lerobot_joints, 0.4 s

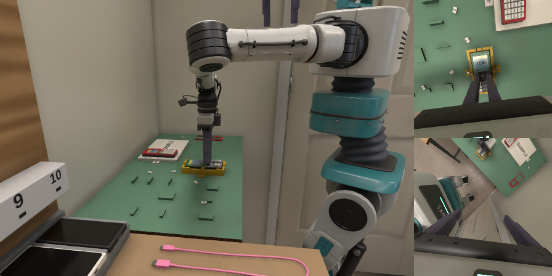R joints 153 7 -106 76 151 -108 0, 313 -27 504, -4 -11 -99, 92 -40 1, 128. L joints 90 59 -111 113 -98 71 -94, 403 280 46, 0 0 -100, 52 -85 0, 19. Torso joints 388. Base. Camera -126 938 388, 60 -74 -30, -78 -63 0
{"right_j1.pos": 152.7, "right_j2.pos": 7.2, "right_j3.pos": -105.6, "right_j4.pos": 76.3, "right_j5.pos": 150.6, "right_j6.pos": -107.8, "right_j7.pos": -0.4, "right_grip.pos": 100, "left_j1.pos": 89.8, "left_j2.pos": 59.5, "left_j3.pos": -110.5, "left_j4.pos": 112.5, "left_j5.pos": -98.2, "left_j6.pos": 71.0, "left_j7.pos": -94.0, "left_grip.pos": 15, "t1.pos": 388.1, "forward.pos": 0.0, "left.pos": 0.0, "turn_left.pos": 0.0}

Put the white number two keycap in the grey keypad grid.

{"right_j1.pos": 152.7, "right_j2.pos": 7.2, "right_j3.pos": -105.6, "right_j4.pos": 76.2, "right_j5.pos": 150.6, "right_j6.pos": -107.8, "right_j7.pos": -0.4, "right_grip.pos": 100, "left_j1.pos": 90.4, "left_j2.pos": 60.3, "left_j3.pos": -108.8, "left_j4.pos": 105.2, "left_j5.pos": -94.7, "left_j6.pos": 72.1, "left_j7.pos": -94.6, "left_grip.pos": 15, "t1.pos": 388.0, "forward.pos": -0.2, "left.pos": 0.0, "turn_left.pos": 0.0}
